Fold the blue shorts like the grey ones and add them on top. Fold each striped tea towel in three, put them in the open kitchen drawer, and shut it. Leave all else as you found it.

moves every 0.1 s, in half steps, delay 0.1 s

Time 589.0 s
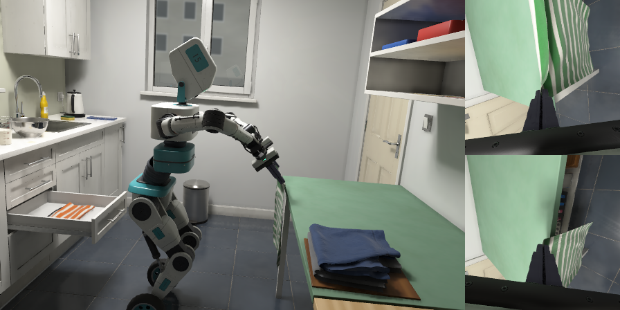C512 R571621689565575513424564511002e485544624 L575621767567574492426567504002e501567841

L500498500
hold
L500498500
hold
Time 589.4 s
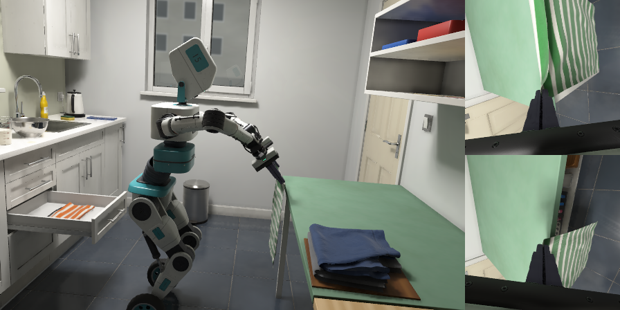C512 R571621689565575513424564511002e485544624 L575621767567574492426567504002e501566841

hold
hold
hold
B504500500
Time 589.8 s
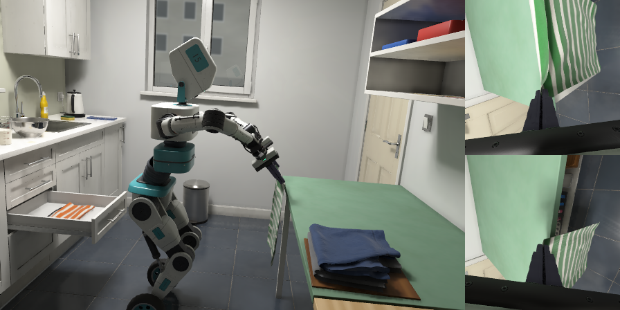C512 R571621689565575513424564511002e485544624 L575621767567574492426567504002e501566841

B512500500
B521500500
B530500500
B539500500
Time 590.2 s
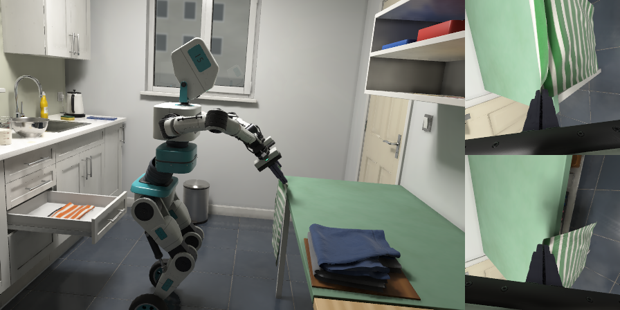C512 R577621689565574513424565511002e493544624 L581621766567574492426567504002e509566840

B546500500
B553500500
B558500500
B563500500
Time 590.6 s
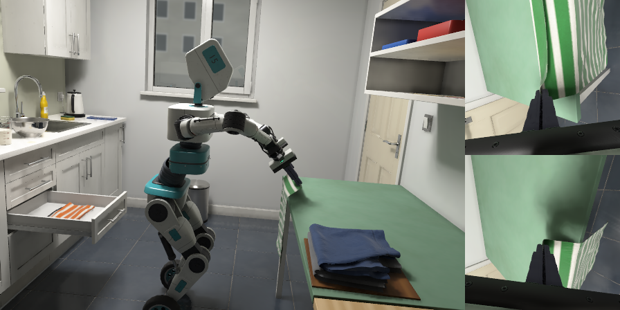C512 R598621687565575513424564511002e515544622 L602621765567574492426567504002e532566839

B566500500
B568500500
B569500500
B568500500
